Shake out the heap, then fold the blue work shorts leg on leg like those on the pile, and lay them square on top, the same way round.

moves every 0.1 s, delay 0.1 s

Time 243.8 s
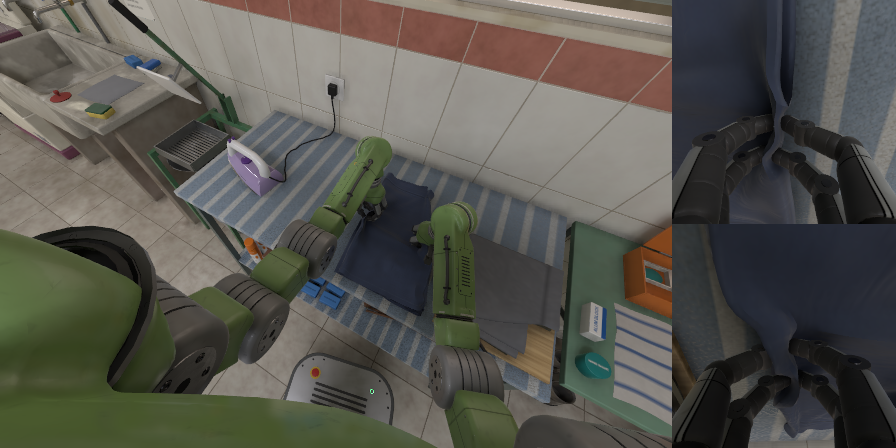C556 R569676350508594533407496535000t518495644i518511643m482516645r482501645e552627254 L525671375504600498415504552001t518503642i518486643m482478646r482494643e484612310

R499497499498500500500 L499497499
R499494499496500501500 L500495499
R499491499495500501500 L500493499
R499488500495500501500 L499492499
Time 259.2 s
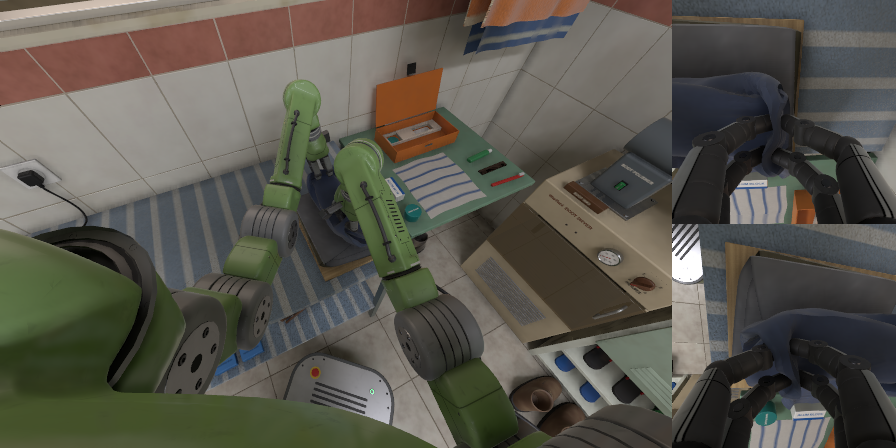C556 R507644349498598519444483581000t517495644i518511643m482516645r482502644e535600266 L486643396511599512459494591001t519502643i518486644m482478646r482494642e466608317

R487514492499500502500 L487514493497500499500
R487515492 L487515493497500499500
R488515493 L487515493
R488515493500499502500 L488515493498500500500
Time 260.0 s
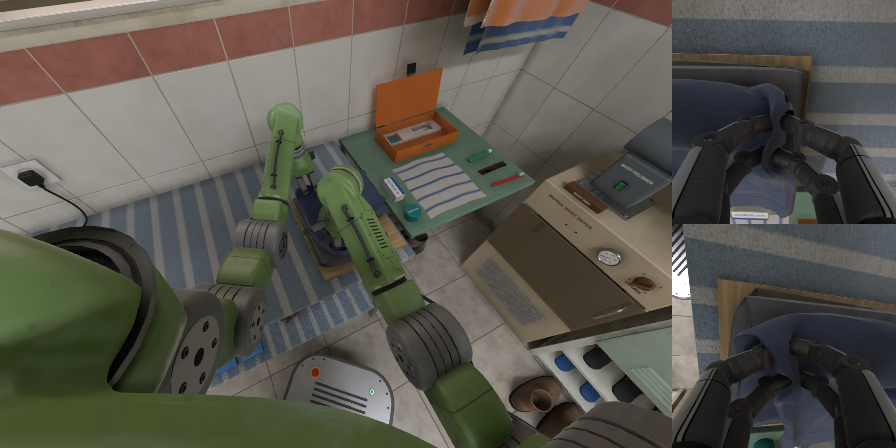C556 R497657344495599516444484581000t517495644i518511643m482516645r482502644e533606264 L476656391513599505459501591001t519502643i518486644m482478646r482494642e460615314

R498505497
L500501498
hold
hold
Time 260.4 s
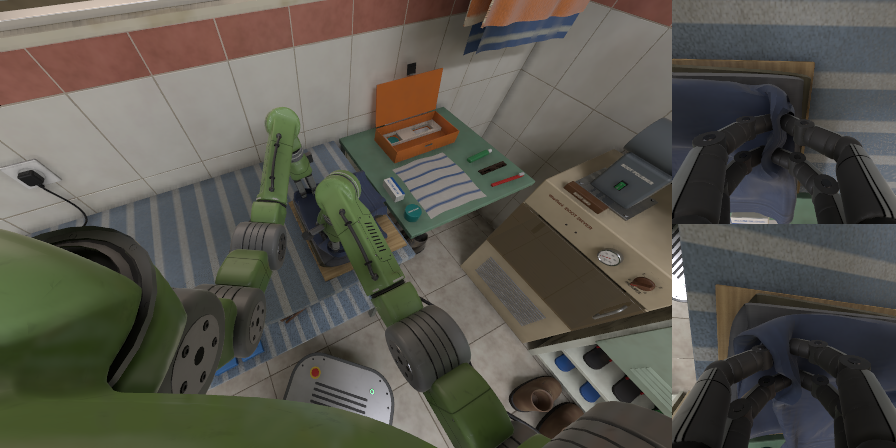C556 R496659344494599516444483582000t517495644i518511643m482516645r482502644e532607264 L475658391514599505459502591001t519502643i518486644m482478646r482494642e459616313

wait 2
R501499499 L501499500
L502499500
hold
R501499498
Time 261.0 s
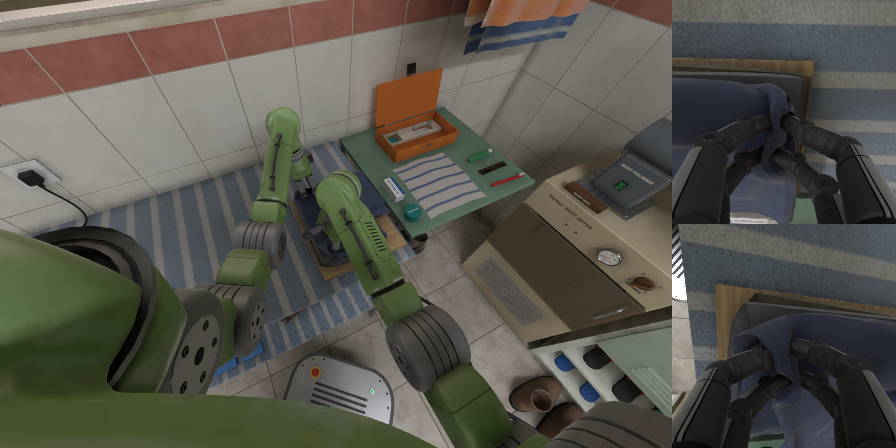C556 R496659344494599516445483582000t517495644i518511643m482516645r482502644e532607264 L475659391514599505459502591001t519502643i518486644m482478646r482494642e459616314

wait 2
R499500498 L499499498
R497501497 L497500497
R496502496500500501500 L495501496499500500500
R495502495 L493502495
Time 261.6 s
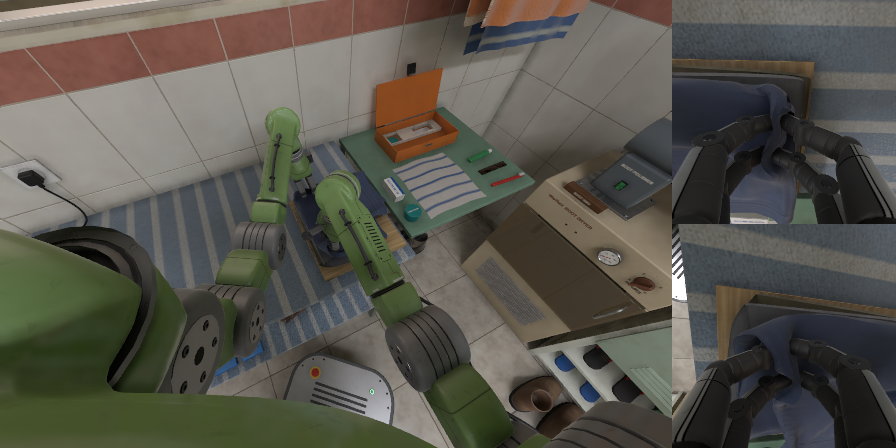C556 R496659343494599516444483582000t517495644i518511643m482516645r482502644e532607264 L474659391514599505459502591001t519502643i518486644m482478646r482494642e459616313

R494503495 L493503495
R494505495 L493504495499500500500
R495506496 L495505496
R497507497501499501500 L496506497
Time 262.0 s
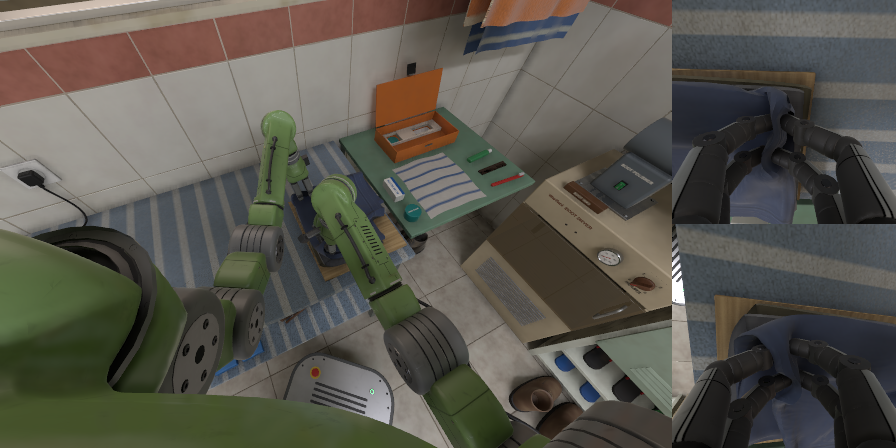C556 R493661342493599516445483582000t517495644i518511643m482516645r482502644e532608263 L471660389514599503459503591001t519502643i518486644m482478646r482494642e458617312

R498506498 L498506498
R500505498 L499504499
hold
R500500498
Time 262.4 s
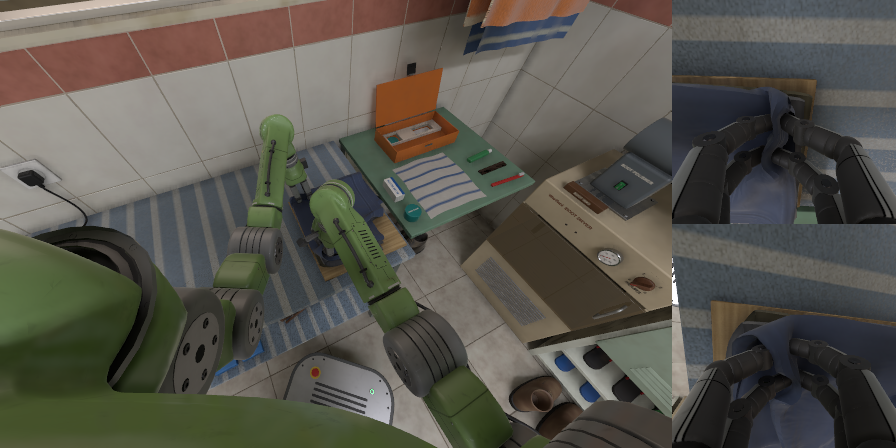C556 R492663342492598517444482581000t517495644i518511643m482516645r482502644e532609262 L470663389514599503459503591001t519502643i518486644m482478646r482494642e457618312

hold
hold
R501500499t501523485i500466479m500461476r500535472 L502500498r500468474
R502500500t501511493i500478489m500473486r500520485 Lt499490493i500523488m500531485r500482486
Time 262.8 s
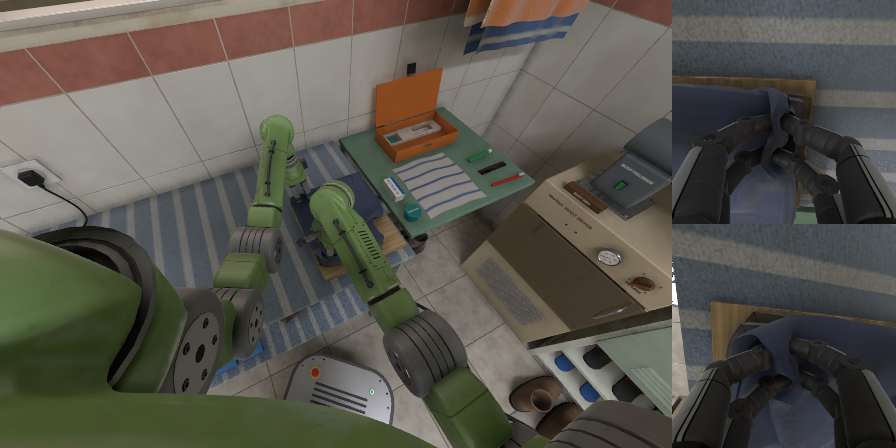C556 R492664342492598517444482581000t517495644i518511643m482516645r482502644e532609262 L470663389514599503459503591001t519502643i518486644m482478646r482494642e457618312

R502499500t501487501i500505500m500499498r500488500 L503499499t499513502i500501499m500508497r500513501
R502499500t501470503i500524503m500519501r500464503 L503499499t499529504i500483503m500491501r500536504
R502499500t501467502i500530503m500524501r500459502 Lt500531504i500479503m500486501r500540504
R502499501i500526503m500523502r500466502 L502499499i500477503m500482502r500536502
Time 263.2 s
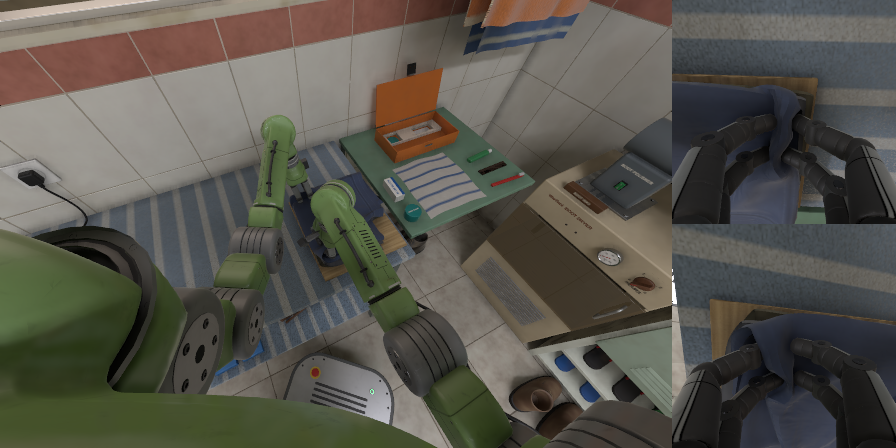C556 R493664342492598517444482581027t518477646i518521645m482522645r482484646e532609263 L471663389514599503459503591023t518520646i518481645m482478645r482512645e458618312

Rt500491500i500512501m500511501r500485500 L502499499t500508500i500484501m500491500r500515500
Ri500503500m500503500r500496500 Lt500501500i500489501m500498500r500503500
Lt500499500i500492501
Lt500499500
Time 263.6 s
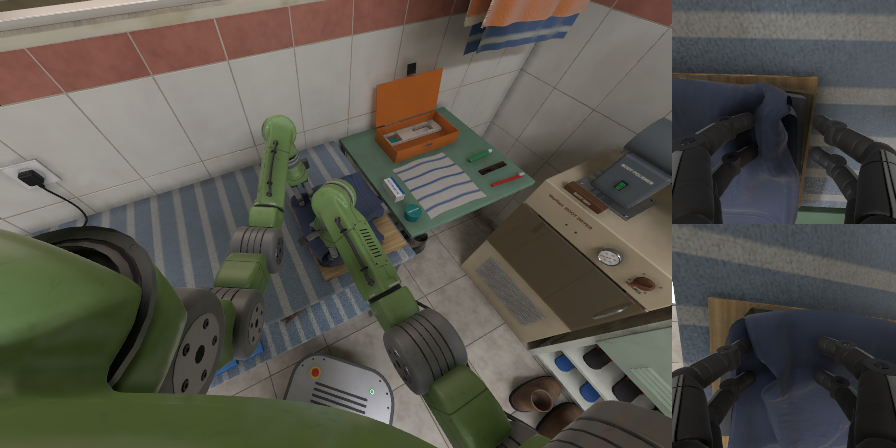C556 R493664343492598516444482581061t518462646i518538647m482538647r482462646e532609263 L471663389514599503459503591055t518534647i518463647m482466646r482535646e458618312

R501499497 Li500498500
R502499496 L500498500i500501500r500499500
R502499496 L500498501i500502500
R502499496 L499498501i500503500
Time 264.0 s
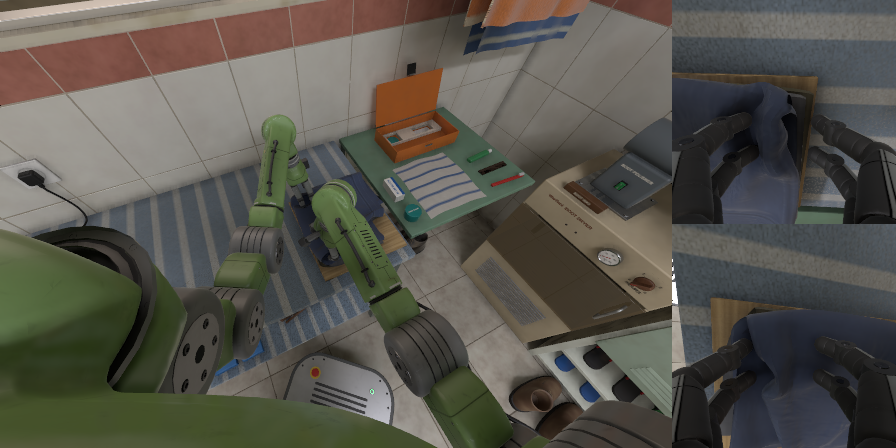C556 R493664342492598517444482581060t518462647i518538647m482538646r482463646e532609262 L471663389514599503459503591056t518534647i518461647m482467646r482534646e458618312

R502499496 L499499501i500504500
R502499495 L500499501i500504500
R502499495 L500499501i500504500
R502499496r500498500 L500499501i500504500
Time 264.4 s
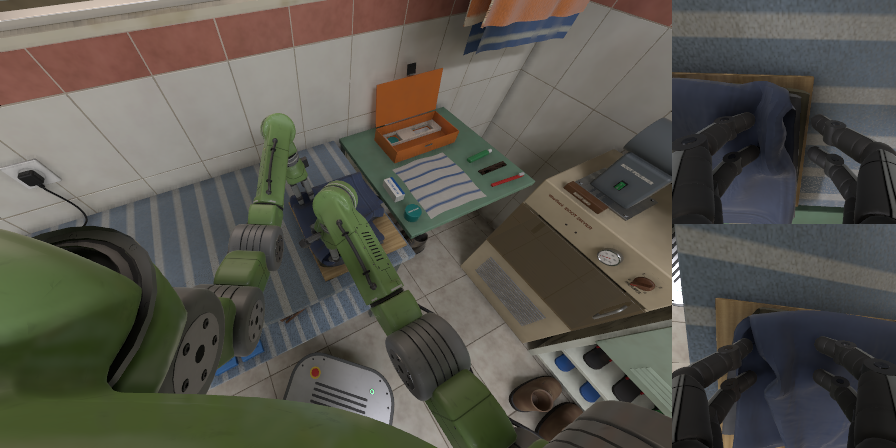C556 R494663341492598517444482581059t518463646i518538647m482538646r482463646e533609261 L471663390514599503459503591053t518534647i518464647m482467646r482533646e458617313

R503499496 L500498501500500500500
R503500496 L500498501
R503500495t501499500 L499498501i500502499
R502499495 L499498501
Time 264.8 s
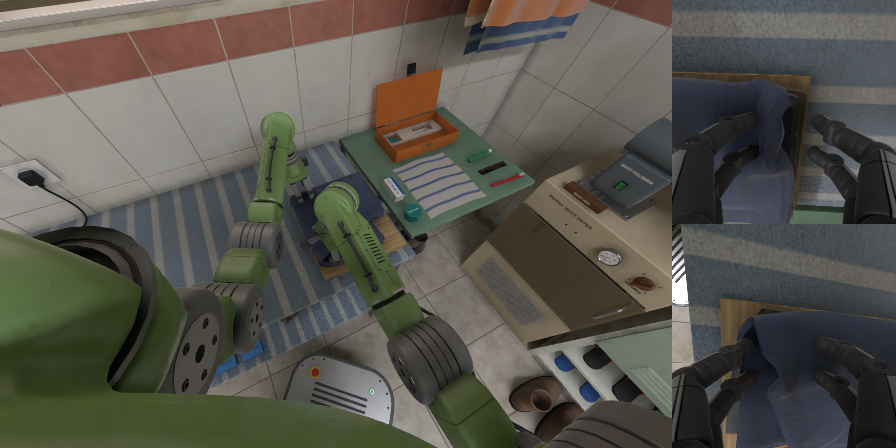C556 R494663340492598517444482581058t518464646i518538647m482538646r482463646e533609260 L471663391514599502459504591050t518534647i518467647m482467646r482533646e457616314

R502499495r500497501 L500498501
R502499496t500497501r500496501 L500498501i500499500
R502500496
R502500496 L499499501
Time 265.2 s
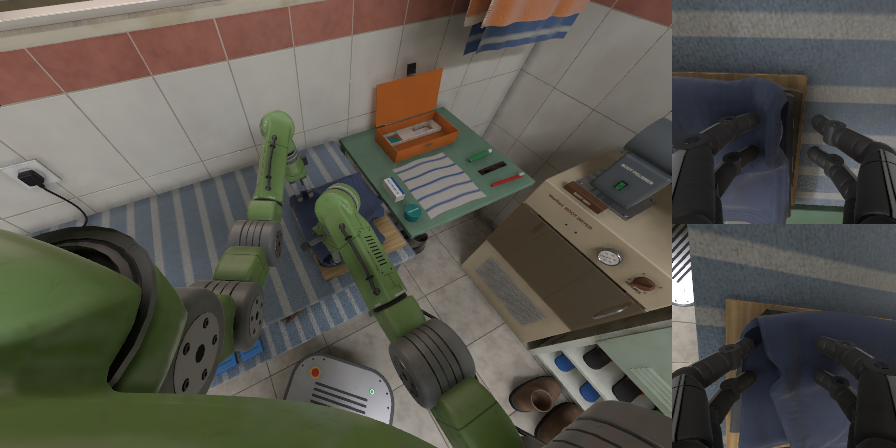C556 R495663338492598517444482581058t519463647i518538647m482538646r482462647e534609259 L470662392514599502459504591049t518534647i518468646m482467646r482533646e457616315

R502499495t500497500 L499499501
R502499496r500499500 L500498501
R502499497r500500499
Rr500502499
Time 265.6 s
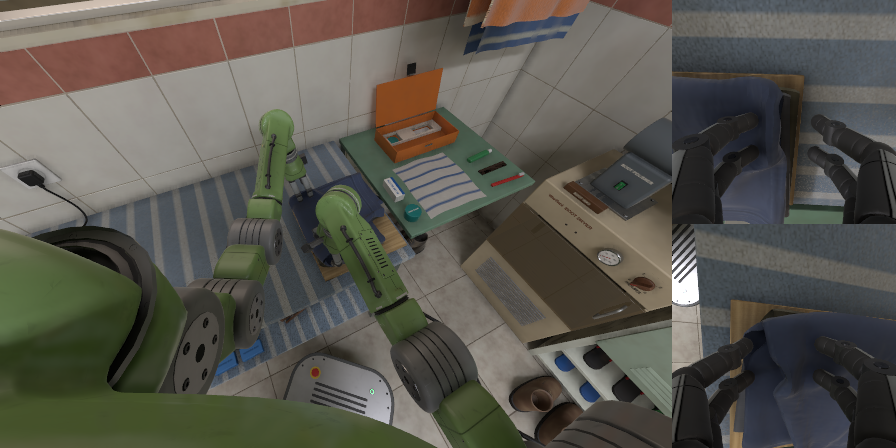C556 R495663337492598516444482581059t519462647i518538647m482538646r482460647e534610258 L470662393514599502459504591050t518533647i518467646m482466646r482533646e457615316

Rt499498500 L500499499
Rr500501500
hold
Rt500497500
hold
Re500495501 Le500493500
R501496499 L501494498
R501490499 L500487498
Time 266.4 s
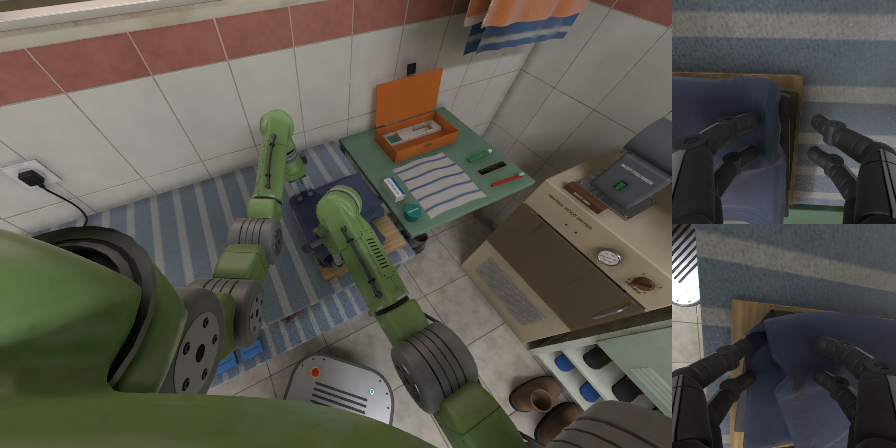C556 R495663337492598516444482581061t518461646i518538647m482538646r482462646e535610258 L470663393514599502459504591050t518533647i518467646m482466646r482533646e457615316

R503482499t500504500i500494500m500494500r500506500 L500481497
R506472500t500509499i500488498m500488498r500512498e500495504 L498473498
R511470501500499499500t500502500i500501500m500501500r500499500e500497506 L496472497501499501500
R516472501500498497500i500504500r500496500e501499508 L494475496504497502500
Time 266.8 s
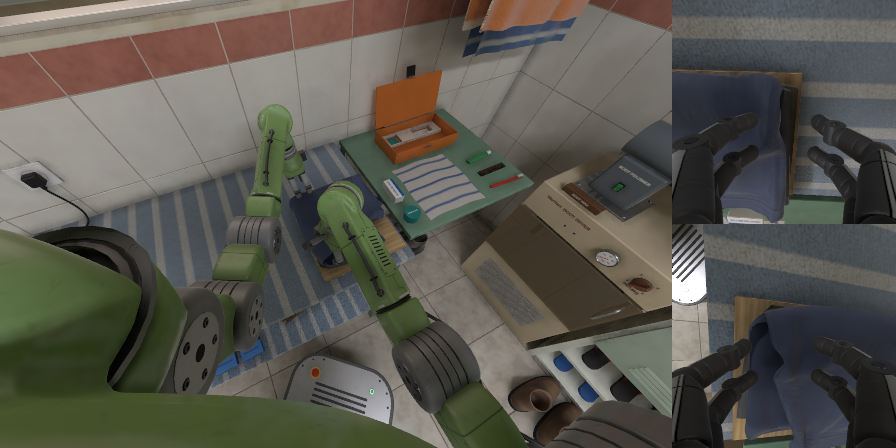C556 R496658337492598517444482581054t518463646i518533646m482533646r482467646e535609258 L469657393514599503459503591050t518533647i518467646m482467646r482533646e457613316

R522478502499497496500i500507501m500507501r500493501 L492481495505496502500
R528483502499497496500 L490486494505496502500
R531485503500497497500e507500503 L489489495504497502500
R531487503500497497500e507502503 L488491495504498501500
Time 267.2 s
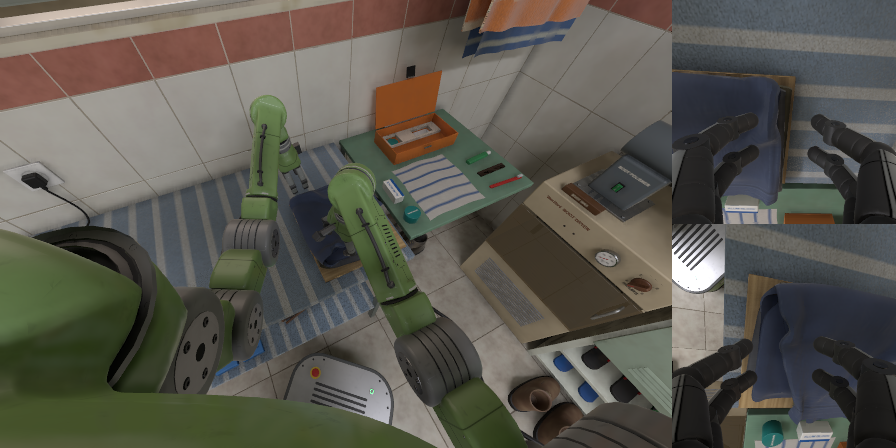C556 R505649339496599516440485579058t518463647i518537646m482537646r482463646e536608260 L466649392511599509454497589050t518533647i518467646m482467646r482533646e456613313

R532489503500498497500e508500503 L488492495504498501500
R532488503500498497500e508496502 L488491495503498501500
R532489502500498498500e508496502 L488493494503498502500
R532489503500498498500e508498504 L488492494503498501500
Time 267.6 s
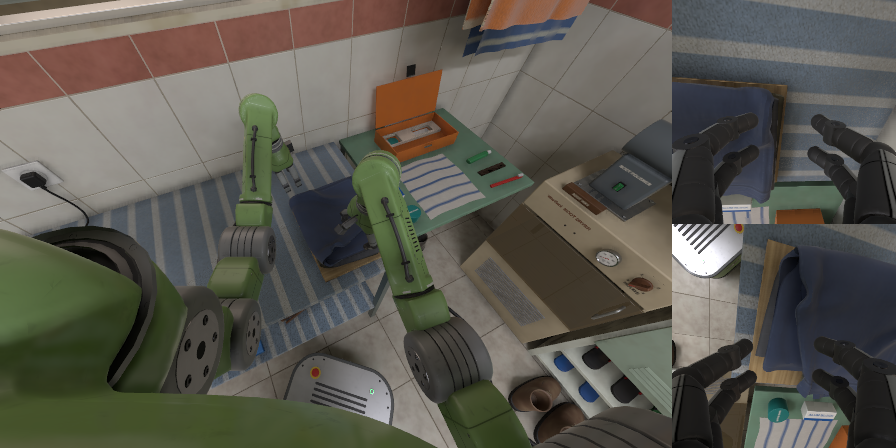C556 R518643340499599516437487577059t518462647i518537647m482537646r482463647e539607260 L461646390509598515452491587050t518533647i518467646m482467646r482533646e454614310

R532490503500498498500e508501506 L488493494503498501500
R532489503500499498500e508501506 L488492495502498501500
R532489503500499498500e508498505 L487493495502498501500
R532490503500498498500e508496505 L487493495503498501500
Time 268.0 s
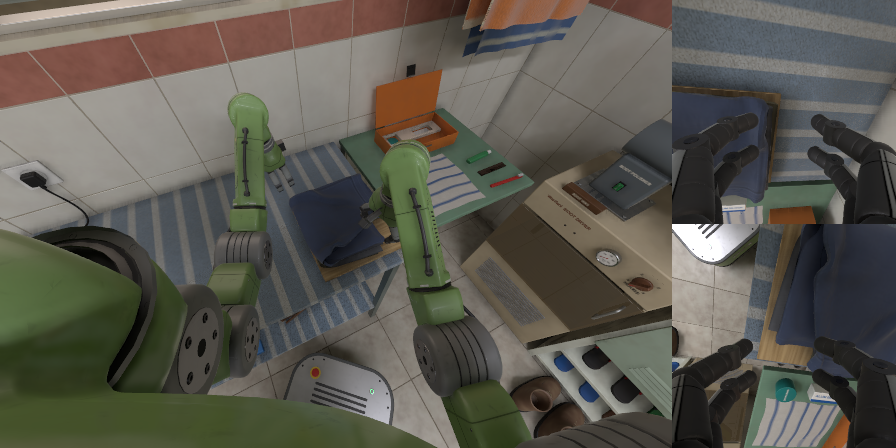C556 R531639342501599516435488575059t518462647i518537647m482537646r482463647e543606261 L455642389508598519449487585050t518533647i518467646m482467646r482533646e452615307

R532490503500498498500e508495505 L487494494503498501500
R532490502500499498500e509495506 L488493495502498501500
R533489503500499498500e509495507 L488493495502498501500
R533490503500499498500e509497508 L488494495502498501500
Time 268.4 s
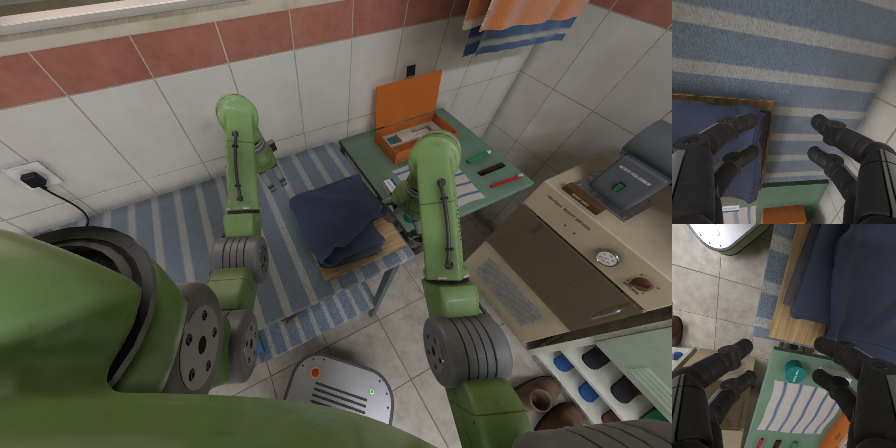C556 R544635343503599516433490574059t518462647i518537647m482537646r482463647e546605263 L450640387506597523447483583050t518533647i518467646m482467646r482533646e451616305

R532490503500499498500 L487494495502499502500
R531490503500498498500 L488493495502499501500
R528491502 L490494495502499501500
R522493501500499498500 L492495496502499501500
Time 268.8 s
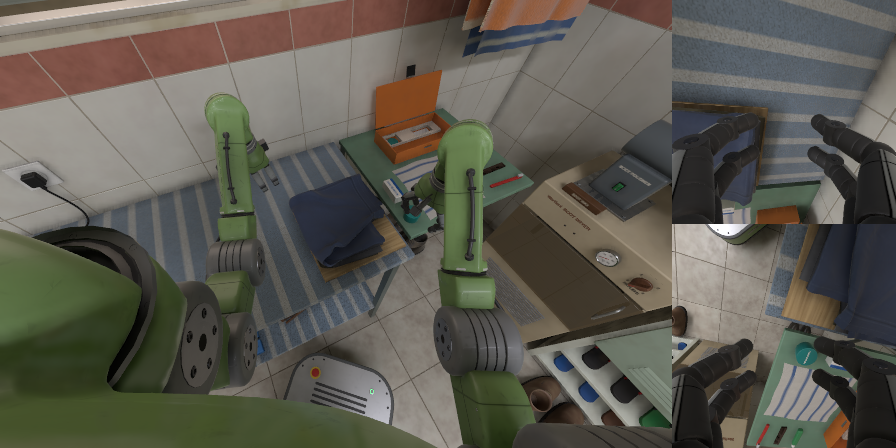C556 R557631345505599515431492572059t518462647i518537647m482537646r482463647e550603266 L444638386504596526446480582050t518533647i518467646m482467646r482533646e449616303

R512496500 L495496497
R505498499
R501499499
hold
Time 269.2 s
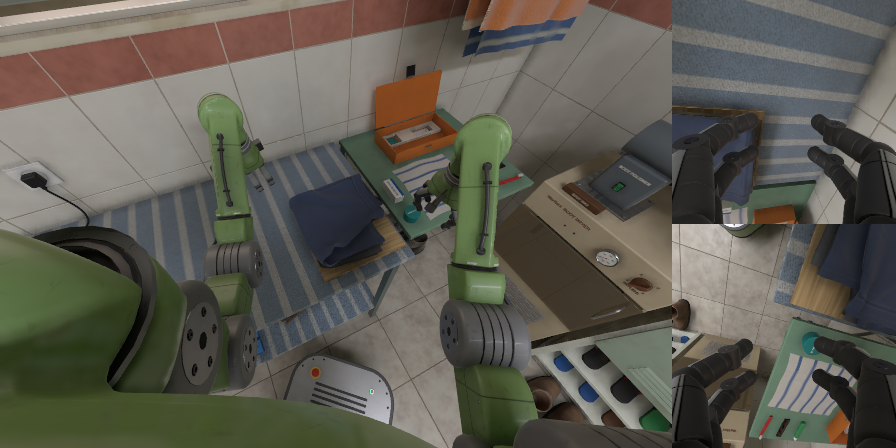C556 R563630345506599515430493571059t518462647i518537647m482537646r482463647e552602267 L442637385503596528445478581050t518533647i518467646m482467646r482533646e448617302

hold
hold
hold
hold
